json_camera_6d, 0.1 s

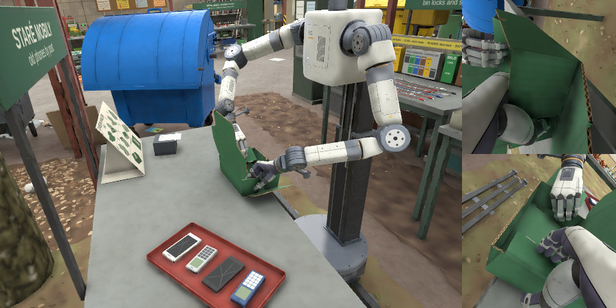R 42 -2 1407, 8 91 40, 40 34 -85, 67, tips 15 7 125, 21 89 125, 4 91 124, -13 87 122, -27 89 109. L 97 128 1225, -62 76 19, 24 42 -88, 0, tips 15 -37 124, 20 -50 125, 5 -48 124, -12 -47 120, -27 -49 110. Base. Camera 1499, -6 -89 -45
{"right": {"position": [0.042, -0.002, 1.407], "rotation": [0.914, -0.225, 0.338, 0.398, 0.339, -0.852], "gripper": 0.067, "thumb": [0.015, 0.007, 0.125], "index": [0.021, 0.089, 0.125], "middle": [0.004, 0.091, 0.124], "ring": [-0.013, 0.087, 0.122], "little": [-0.027, 0.089, 0.109]}, "left": {"position": [0.097, 0.128, 1.225], "rotation": [0.745, 0.501, 0.441, 0.240, 0.416, -0.877], "gripper": 0.000, "thumb": [0.015, -0.037, 0.124], "index": [0.020, -0.050, 0.125], "middle": [0.005, -0.048, 0.124], "ring": [-0.012, -0.047, 0.120], "little": [-0.027, -0.049, 0.110]}, "base": [0.000, 0.000, 0.000]}

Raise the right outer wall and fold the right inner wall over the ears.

{"right": {"position": [0.040, 0.008, 1.420], "rotation": [0.913, -0.229, 0.336, 0.400, 0.356, -0.845], "gripper": 0.062, "thumb": [0.015, 0.011, 0.125], "index": [0.021, 0.087, 0.125], "middle": [0.003, 0.090, 0.125], "ring": [-0.013, 0.082, 0.122], "little": [-0.027, 0.083, 0.109]}, "left": {"position": [0.096, 0.129, 1.227], "rotation": [0.746, 0.500, 0.440, 0.238, 0.417, -0.877], "gripper": 0.000, "thumb": [0.019, -0.062, 0.113], "index": [0.019, -0.033, 0.118], "middle": [0.005, -0.043, 0.122], "ring": [-0.012, -0.046, 0.120], "little": [-0.027, -0.049, 0.110]}, "base": [0.000, 0.000, 0.000]}
